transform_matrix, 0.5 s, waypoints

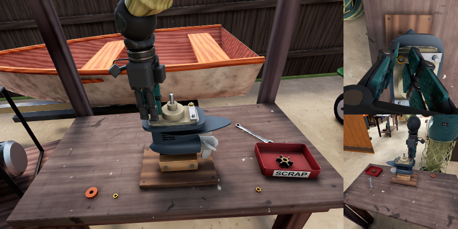R 656 -166 266, 0 0 -100, 100 -7 0, 18. Base. Camera 236 -330 553, 80 20 -56, 20 -98 -7
matrix: 0.065 0.998 0.001 0.656 0.998 -0.065 -0.001 -0.166 -0.001 0.001 -1.000 0.266; gripper: 0.018
base: 0.000 0.000 0.000

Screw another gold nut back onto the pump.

matrix: -0.817 0.576 0.001 0.657 0.576 0.817 0.000 -0.167 -0.001 0.000 -1.000 0.257
